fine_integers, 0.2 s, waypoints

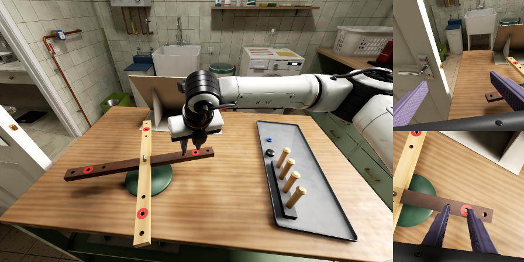R 505 -116 136, 39 0 -92, 0 -100 0, 36. L 450 397 331, 89 -16 -42, -18 -98 0, 128. Base. Camera 152 -25 500, 74 -23 -63, -30 -95 0
50497,-11556,13643,30743,7,6289,3635,44975,39709,33089,25585,-2245,16330,12800,0,0,0

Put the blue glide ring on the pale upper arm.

50800,-16805,13617,30546,431,7091,3635,44974,39705,33087,25588,-2263,16342,12800,0,-1,0
